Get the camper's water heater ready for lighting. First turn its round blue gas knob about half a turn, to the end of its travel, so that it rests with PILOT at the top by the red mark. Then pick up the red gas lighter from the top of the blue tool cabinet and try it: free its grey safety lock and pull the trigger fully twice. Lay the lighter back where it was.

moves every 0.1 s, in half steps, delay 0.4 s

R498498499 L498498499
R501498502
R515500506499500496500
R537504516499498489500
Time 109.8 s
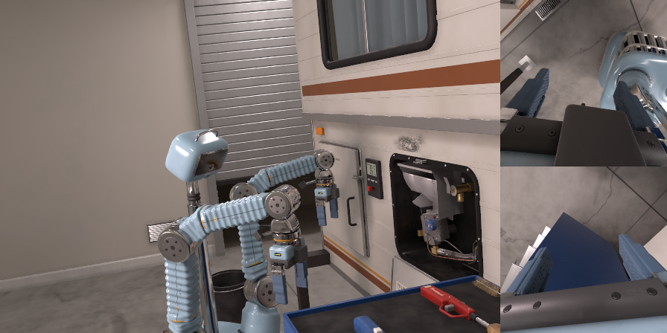C508 R512625538500600500556500583094e443591570 L561626696500600500444500417094e485590684

R565508527496498482500e515500504
R595512541498498475500e523502506
R620516556500496467500e531502508
R639520576504496462500e537504510
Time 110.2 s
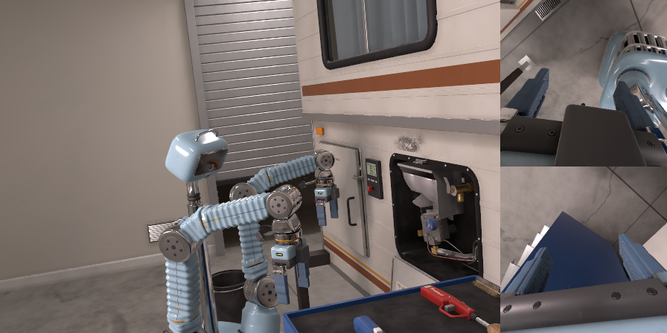C508 R514625539502600500556499583094e444591571 L561626696500600500444500417094e485590684

R655520596510498455500e541506509
R664520615519500451500e546508506
R668518633528502449500e551512503 L498496501
R664512648536504447500e554514498
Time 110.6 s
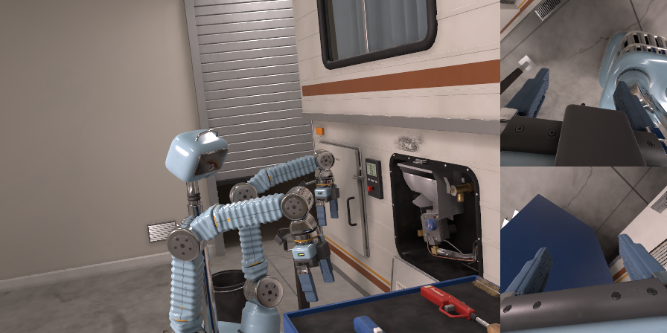C508 R534629548519598499553490584094e449591572 L561626696500600500444500417094e485590684

R654502656547508448500e553518493
R637490656556512451500e554522489
R619478647565514457500e554524485
R600466633570518460500e551526480
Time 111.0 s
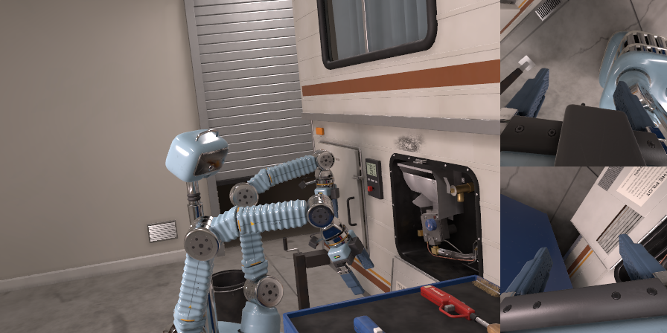C508 R567633571549587511546464581094e459593574 L561626696500600500444500417094e485590684

R581456610575522466500e546528475
R565448585576524470500e542530472
R551442559574526476500e539530469
R538444537571526481500
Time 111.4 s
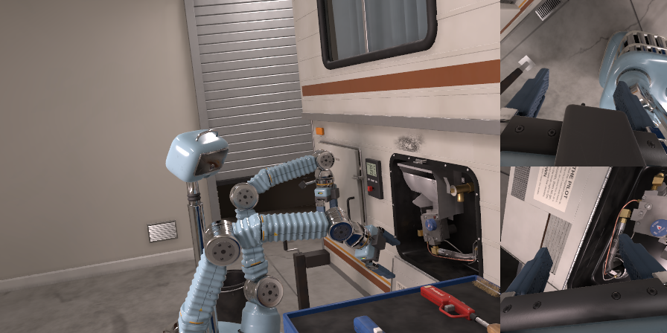C508 R594632601573559534535424555094e470597573 L561626697500600500444500417094e485590684

R528446518566524484500
R520454501559522488500
R513462491548518492500e522524471
R507470489536514495500e517522473
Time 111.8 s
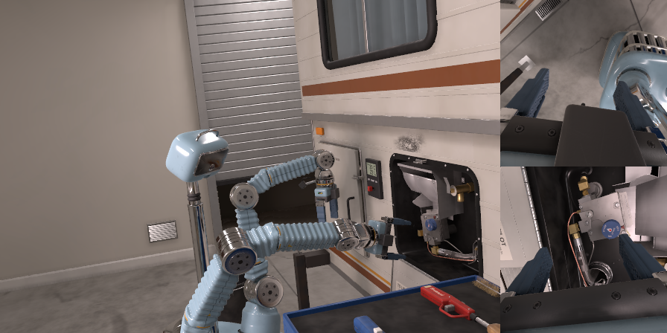C508 R607623616588525541525403506094e479603568 L561626697500600500444500417094e485590684

R505478489526510496500e513516483
R502486494515506498500e508508492
R499492498
hold
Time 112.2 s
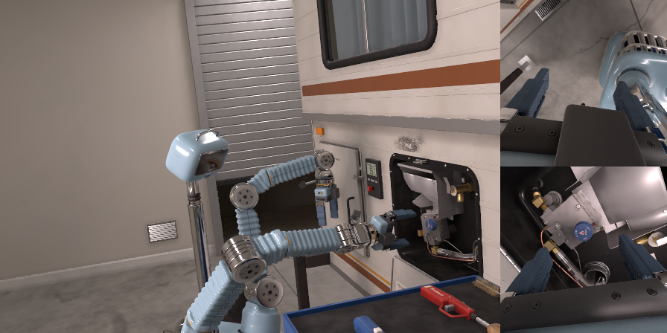C508 R611615616594504533516407467094e483607564 L561626697500600500444500417094e485590684

hold
hold
hold
R496494499
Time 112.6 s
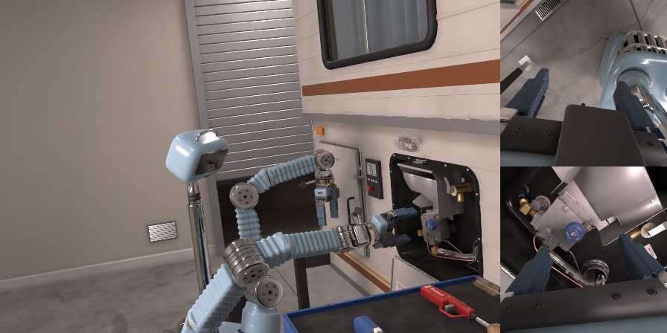C508 R612613615595500530514410458094e485609561 L561626697500600500444500417094e485590684

hold
R496494499
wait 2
R505500505500502500460
R516506510500502500460
R528512518501504498463
R536514522501504498500
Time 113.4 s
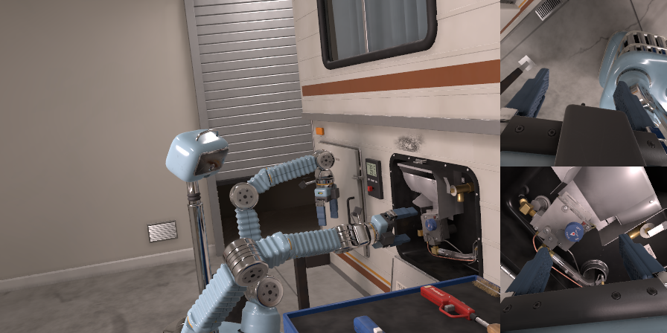C508 R612613615595500530514410458094e484609561 L561626697500600500444500417094e485590684

R541512523500504500500
R541508523500504500500
R541504519
R540500513
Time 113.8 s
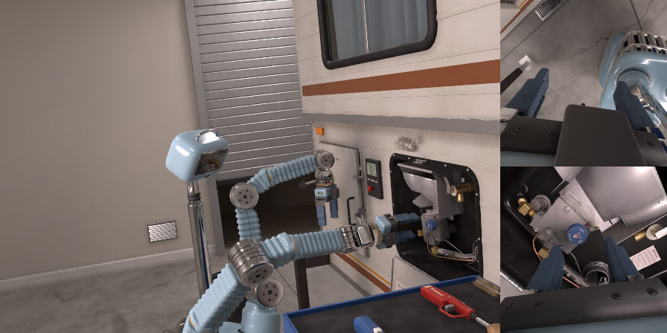C508 R616615618596500528512410458052e487610564 L561626697500600500444500417094e485590684

R533496509
R525496507
hold
hold
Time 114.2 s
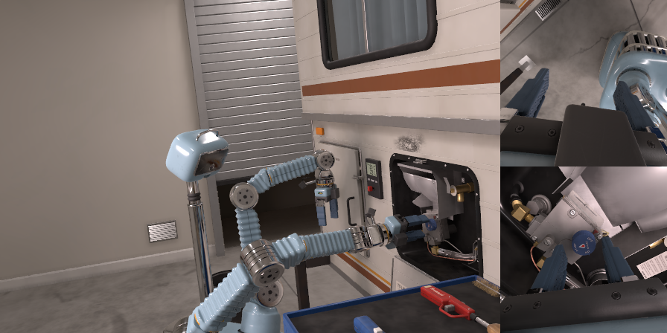C508 R625617622596500526512410458050e495614571 L561626697500600500444500417094e485590684

hold
R498496499500500500460
R498496501500500500460
R498496501500500500460
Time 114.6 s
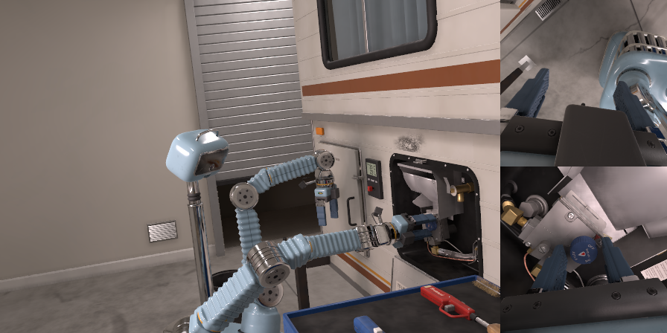C508 R630617623596500526512410458050e499617576 L561626697500600500444500417094e485590684

R498496499500500500490
R498496499500500500490
R498496499500500500490
hold
hold
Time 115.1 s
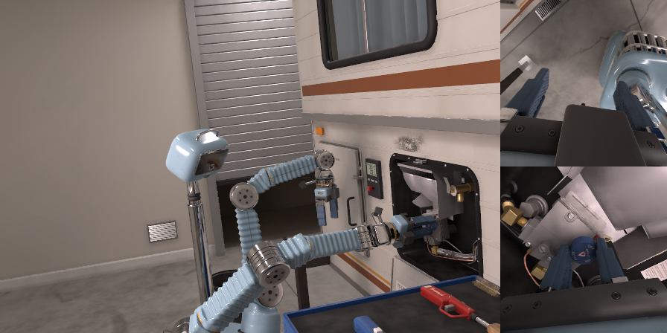C508 R630617623596500526512410458036e499617576 L561626697500600500444500417094e485590684

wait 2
R498496499479500493500
R498496499454500486500
R498496499425500478500
R498496499406500473500
R498496499394500472500
R498496499390500471500
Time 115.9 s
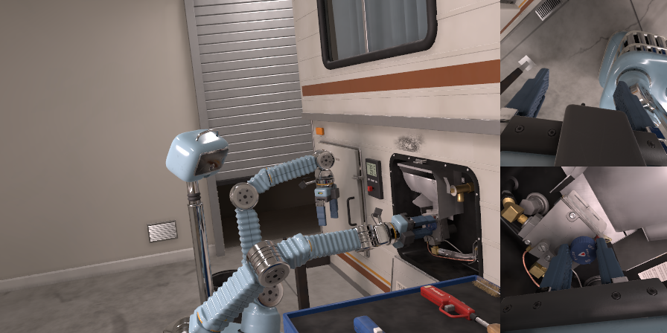C508 R630617623596500526509406466036e499617577 L561626697500600500444500417094e485590684

R496496499388500471500
R496496499389502473500
R497496497389504473500
R497496497389504473500
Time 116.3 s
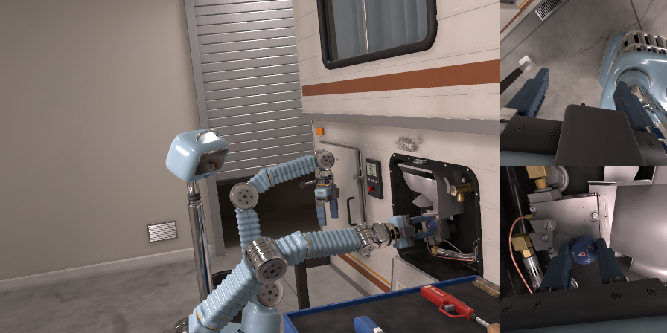C508 R630617623596499527491405529036e498615580 L561626696500600500444500417094e485590684

R497496497389506473500
R497496497390506471500
R497496497390506469500
R497496497390506469500
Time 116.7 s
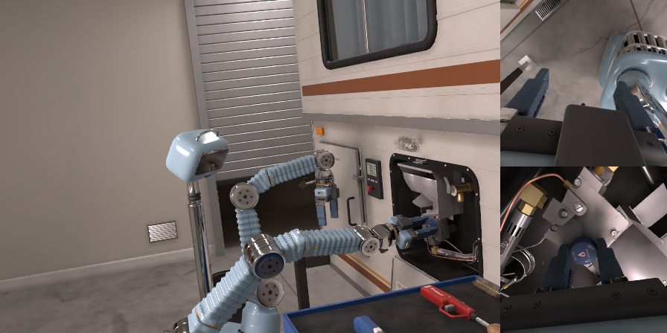C508 R630617623596498528475446580036e497613583 L561626696500600500444500417094e485590684

R497496497391506467500
R497496497391504467500
R497496497391504467500
R497496497391504467500
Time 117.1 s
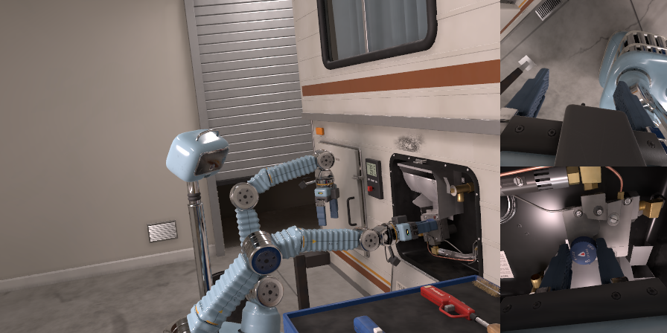C508 R630617623596500529473530591036e495612587 L561626697500600500444500417094e485590684

R497496497394502470500
R497496497404502473500
R497496497426500481500
R497496497451500489500
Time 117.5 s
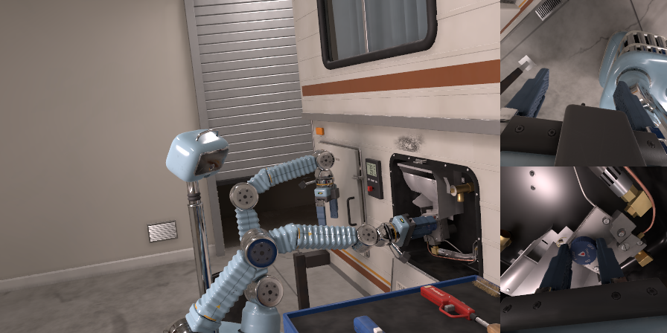C508 R630617623596500527485584552036e494611595 L561626697500600500444500417094e485590684

R497496497476502496500
R497496497490502499500
hold
hold
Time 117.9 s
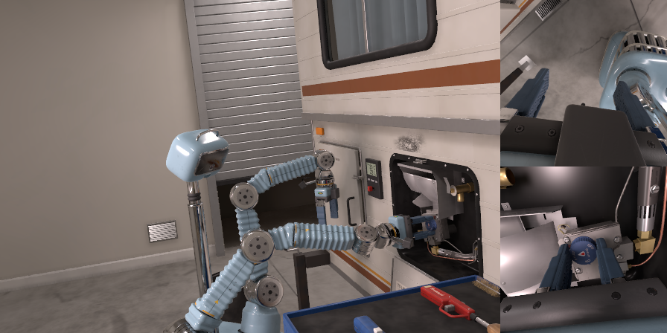C508 R630617623596499527505599487036e493612604 L561626697500600500444500417094e485590684

hold
R496496499498500501517
hold
hold
R498498501498500499500
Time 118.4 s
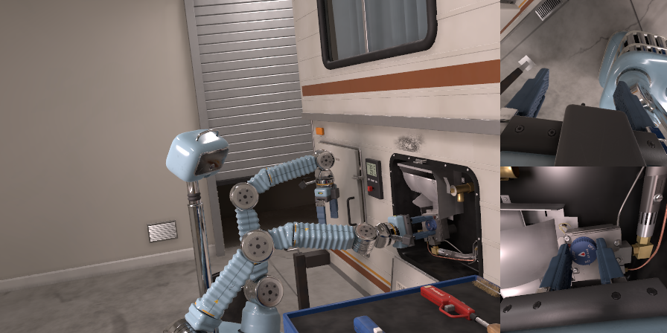C508 R630617623596500526506598481036e493612605 L561626697500600500444500417094e485590684

R486496498
R465496491
R435496481
R408498474
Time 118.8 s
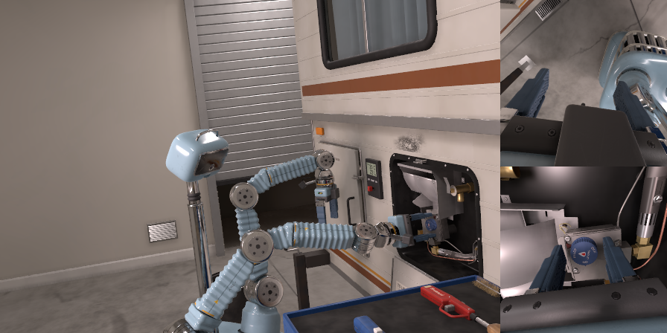C508 R629617623596500526505598480053e493611604 L561626697500600500444500417094e485590684

R402498472
R417496478
R448498486e455478499
R475498493
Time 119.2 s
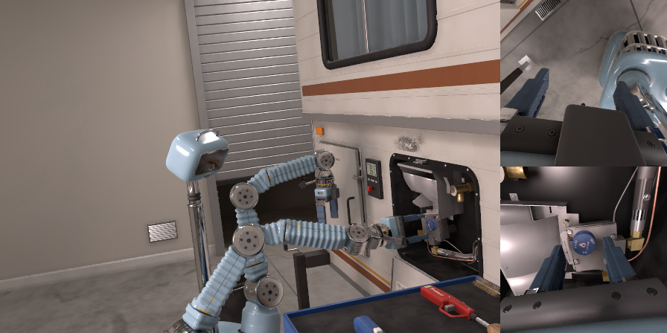C508 R621617621596500526506598480053e487607606 L561626697500600500444500417094e485590684

hold
hold
hold
R498492499 L498492499
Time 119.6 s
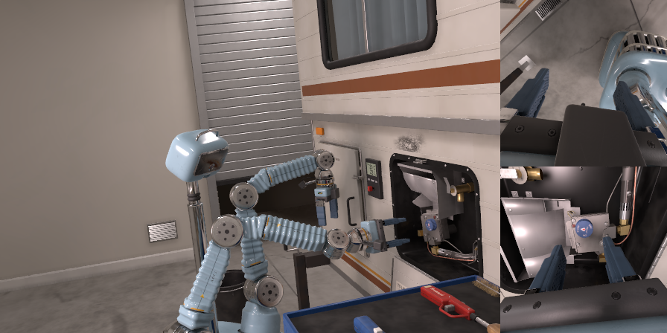C508 R607617617596500526506598480053e473598606 L561626697500600500444500417094e485590684

R498478499e502482501 L498478499e500482500
R498460499e501464502 L498462499e500464500
R496448501e500452500 L498450499e500452500
R498450501e500454500 L498448499e502454501
R498454499e502456501 L498454499e500456500
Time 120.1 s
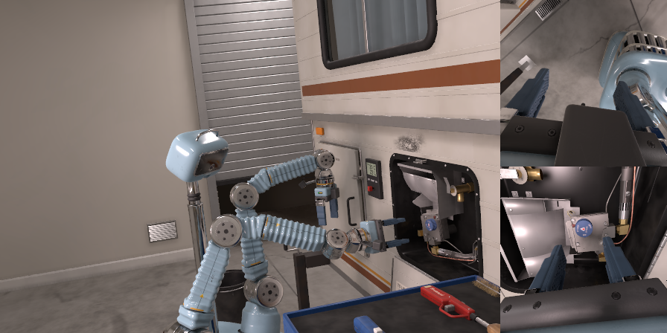C508 R607616617596500526505598480053e472598606 L561625696500600500444500417094e485590684

R498468499e503468503 L498468499e498466499
hold
hold
hold
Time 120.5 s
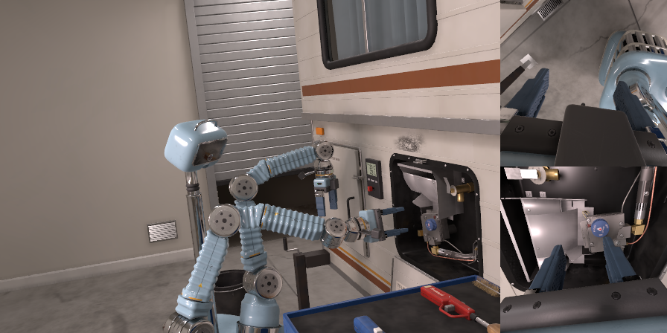C508 R607607617596500526505598480053e472590605 L561616696500600500444500417094e485582684

hold
hold
R497496489497504503503
R494496474494508507500
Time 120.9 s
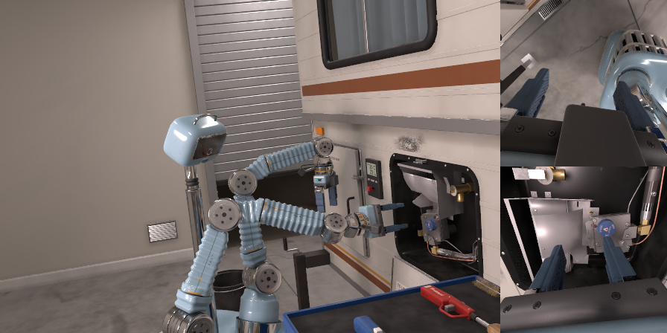C508 R607605617596500526505598480053e472586606 L561614696500600500444500417094e485578684

R489498454488512513500
R486502436482518520500
R483500423479522524500
R482502419479524525500
R482500417479524525500
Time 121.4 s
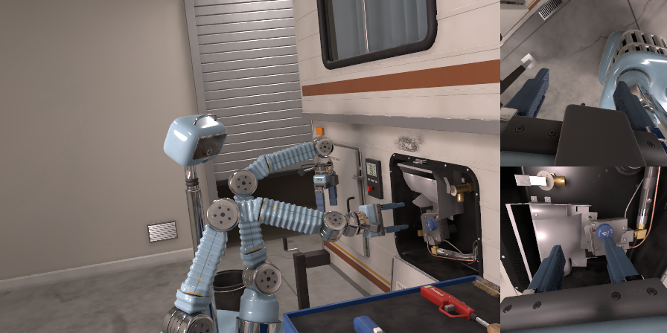C508 R606605614597504523501597477056e471585605 L561613696500600500444500417094e485578684

R480496416477524525500
R479494416477524525500
R476498419477524525500
R478502420478524527500
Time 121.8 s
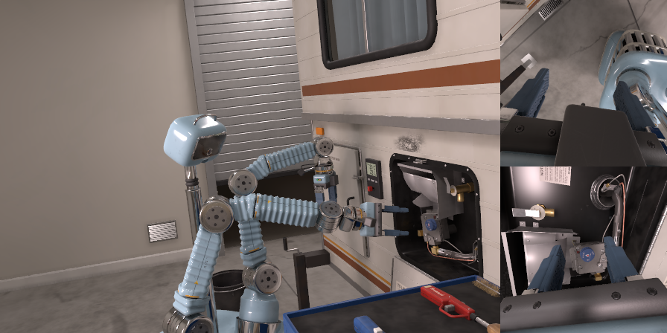C508 R603606599597522507481592465056e467582595 L561613696500600500444500417094e485578684

R478500418479524525500
R479498416479524525500
R478498418477524525500
R478498420477524525500
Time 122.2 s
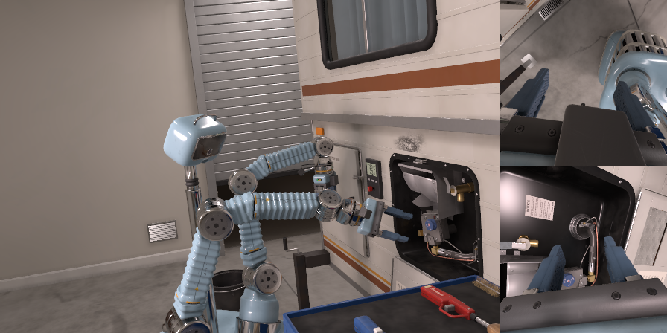C508 R600606582591538486460580456056e466582580 L561613696500600500444500417094e485578684

R476496417477524525500
R476494417479526525500
R476496417479526525500
R476496417477526525500
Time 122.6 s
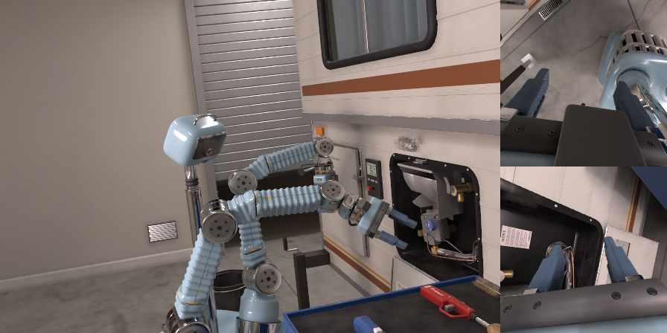C508 R596606566579550465439564454056e469583579 L561613696500600500444500417094e485578684

R474494419477524525500
R475492421477524525500
R474492419477524525500
R474492419477524525500
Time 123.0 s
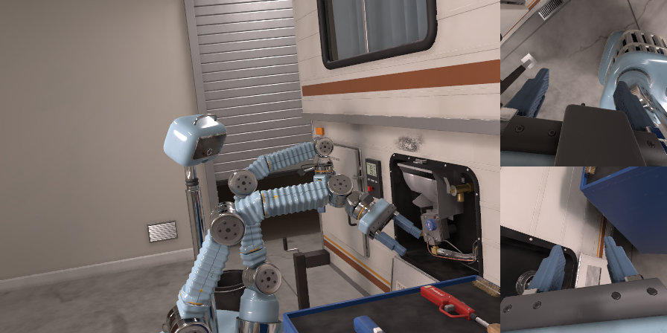C508 R591606549562556445422545457056e475586579 L561613696500600500444500417094e485578684

R474490419477524525500
R476492426479524524500
R477492430480522522500
R481492445483516516500
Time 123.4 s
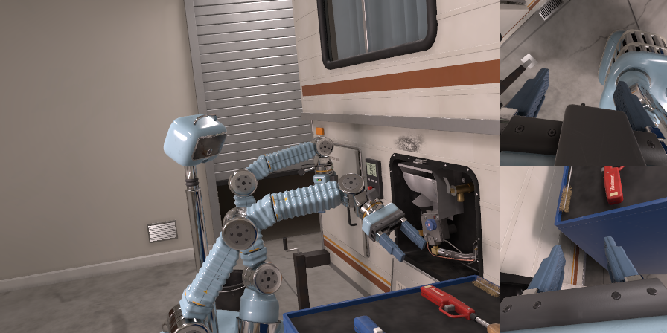C508 R586605533542555428409524466056e483591580 L561613696500600500444500417094e485578684

R487492462489512512500
R492494481
R496496493498502501500
R496496499
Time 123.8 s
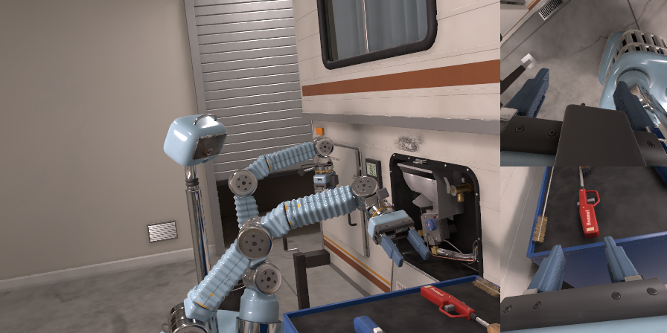C508 R582604519521550416403504478056e493598579 L561613696500600500444500417094e485578684

hold
hold
R502506484
R507516465
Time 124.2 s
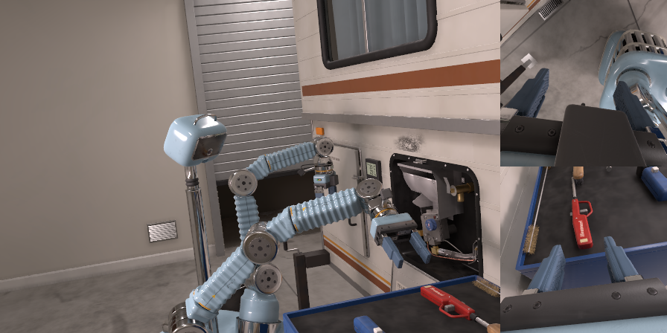C508 R581604515516547413402500482056e497602578 L561613696500600500444500417094e485578684

R513530443
R515538434500498500500
R514538438
R510534447
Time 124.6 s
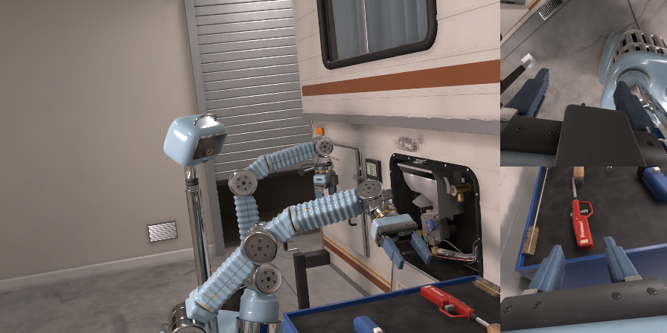C508 R581605513516547413402500482056e497602578 L561613697500600500444500417094e485578684

R505524464
R502514478
R499504489
hold
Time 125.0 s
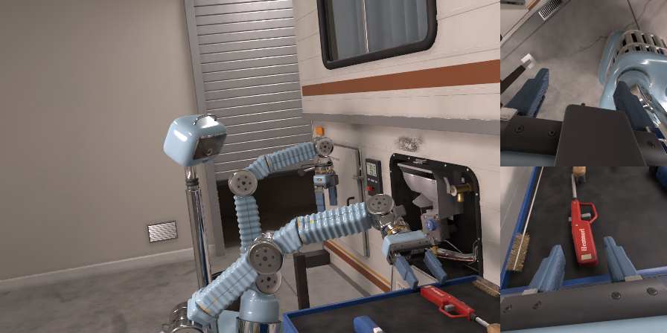C508 R584613501516547413402500481056e500607572 L561613696500600500444500417094e485578684

hold
hold
R498496499500500500460
R498496499500500500460
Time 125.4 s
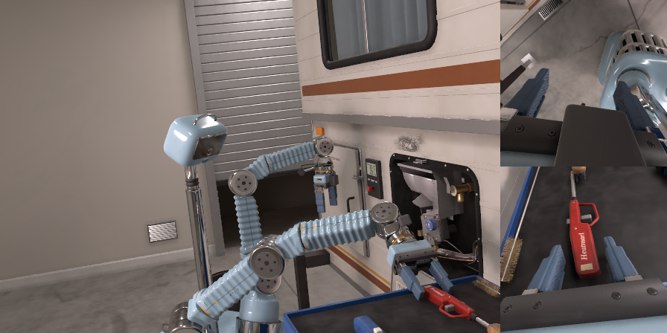C508 R585616497517547413402500481056e501609569 L561613696500600500444500417094e485578684

R498498499500500500460
R498498501500500500460
hold
hold
R498494499498500499500 L494496490498500501460
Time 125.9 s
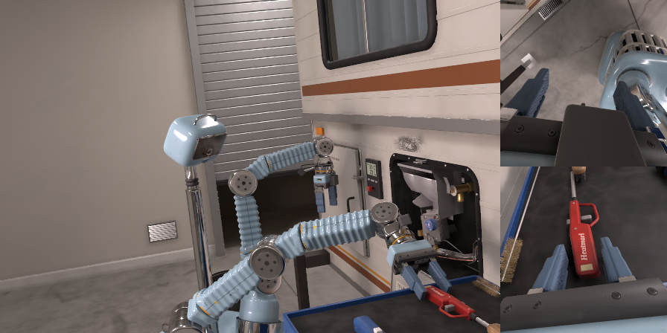C508 R585616497517547413402500481048e501610569 L561613696500600500444500417094e485578684

R498484499492498498500 L490494477495500505460
R493468504487496495500 L484492450489500512460
R482452512484492490500 L475488421483502518473
R463448521491490485500 L469484399477502525500
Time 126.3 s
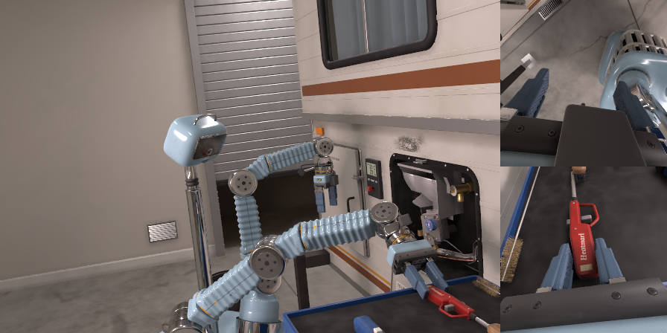C508 R585616497517547413402500481034e501609569 L561613696500600500444500417094e485578684

R441448530503490480500 L463482387475500526500
R421452539513492474500 L462480383472500528500e523498500
R412454543520492472500 L463480381472502528500e523498500
R412460545524492473500 L463480381472502530500e526500503
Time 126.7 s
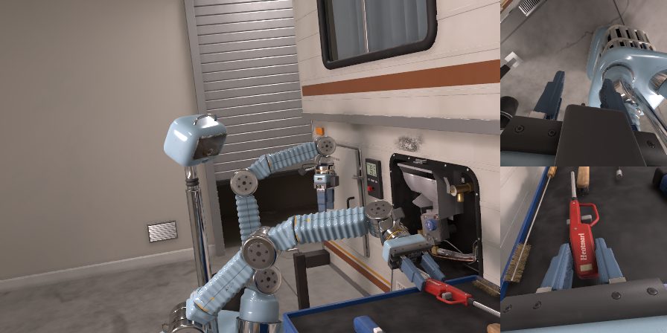C508 R584610498522539410403502477034e497603571 L557612685490599491444487418053e486578685

R414462544524492473500 L463480381472500530500e528502505
R419468543524492473500 L465478381470500529500e528502505
R421472541524492471500 L465476381470500529500
R425476540524492471500 L465476381470500529500
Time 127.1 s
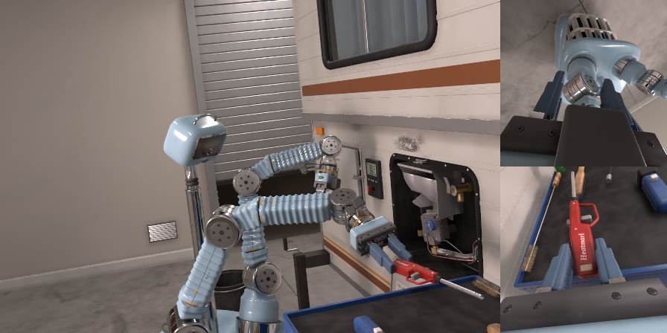C508 R569600506535541416406522472034e474586574 L550609662472592475449463423053e490577685

R426476539524492471500 L465478381472500528500
R425476540524490471500 L465476381470500527500
R425476540524490471500 L466476384470500527500
R427476541524490471500 L466474384470500529500
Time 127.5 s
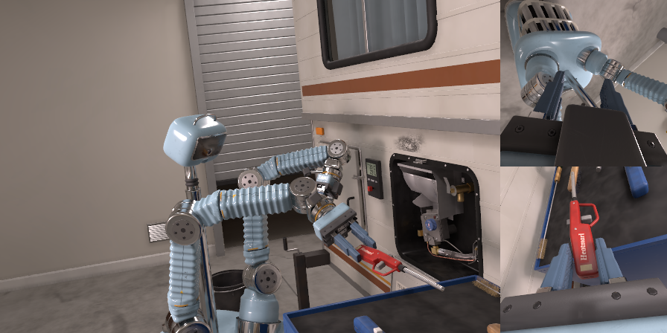C508 R553595515548545425415544472034e449580570 L543605638454579459458440432053e496578686

R427474541524492471500 L468474384472500530500
R425474540524492471500 L468474384472498530500
R425472540524490471500e414546459 L468474384470498529500
R425472540524490471500 L470474387470498529500e599534499
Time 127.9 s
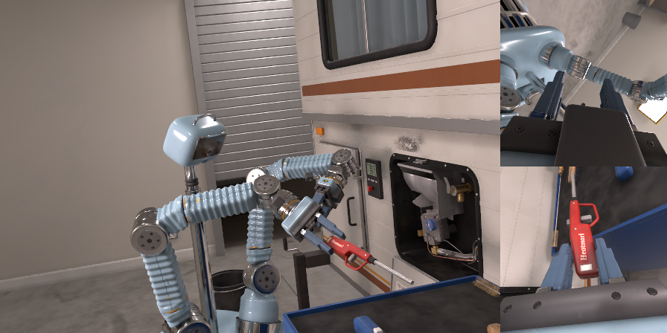C508 R538591523562545436428565475034e426581563 L537601615440560447471422445053e504579689

R427472541524490471500 L470474385472500530500
R427472541524492471500 L472472387472500530500
R428472539522492473500 L470472385472498528500
R438476531518492478500 L472472387472498528500
